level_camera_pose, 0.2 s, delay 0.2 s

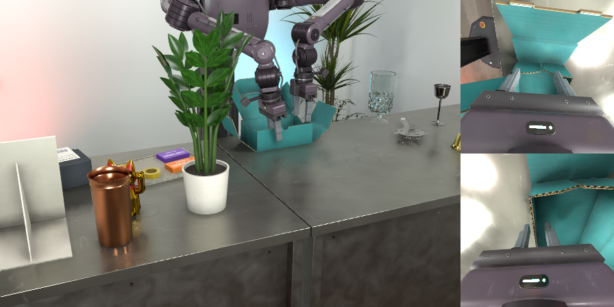R 146 555 1625, 16 98 7, -39 0 92, 31. L 248 521 1746, -1 100 1, 39 1 -92, 71. Base. Camera 603, 0 36 93, 100 1 0
R537639656516598507461500592031 L562630686499600501539501408071 B500500500

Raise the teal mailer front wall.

R537635656516598507461500592031 L562632686500600500540500408070
